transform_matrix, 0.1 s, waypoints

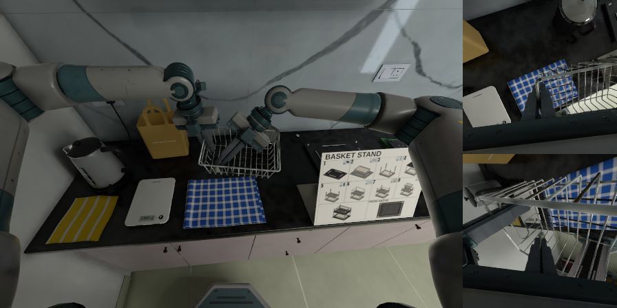R 490 40 1119, -25 64 -72, -34 -76 -55, 2. L 576 78 1108, 14 -18 -97, -16 -97 16, 5. Base. Head 0 46. Camera 138 0 1530, 69 0 -72, 0 -100 0
right matrix: 0.905 -0.340 -0.255 0.490 -0.104 -0.759 0.642 0.040 -0.412 -0.555 -0.723 1.119; gripper: 0.002
left matrix: 0.978 -0.157 0.136 0.576 -0.131 -0.975 -0.180 0.078 0.160 0.158 -0.974 1.108; gripper: 0.005
base: 0.000 0.000 0.000
head: -0.001 0.801

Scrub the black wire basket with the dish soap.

right matrix: 0.903 -0.282 -0.325 0.484 -0.101 -0.874 0.475 0.004 -0.418 -0.396 -0.817 1.114; gripper: 0.000
left matrix: 0.978 -0.169 0.123 0.577 -0.145 -0.973 -0.181 0.080 0.150 0.159 -0.976 1.108; gripper: 0.000
base: 0.000 0.001 0.000
head: -0.003 0.801
